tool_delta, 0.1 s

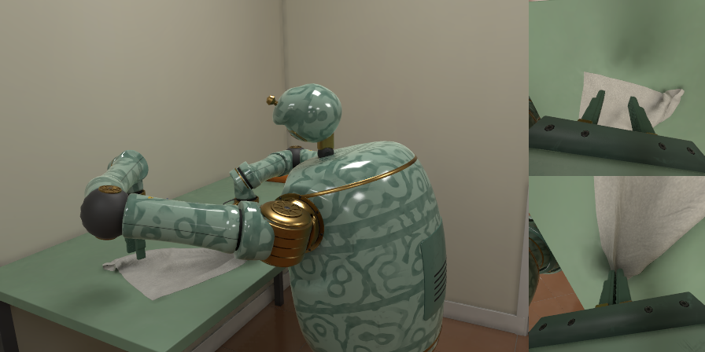R -68 523 1249, 0 100 1, -83 -1 55, 2. L -339 444 1081, -3 100 2, -66 -4 75, 42. Base. Camera 548, -1 24 97, 100 5 0

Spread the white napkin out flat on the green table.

R500500500500500500499 L482462518505498494500 B500500500
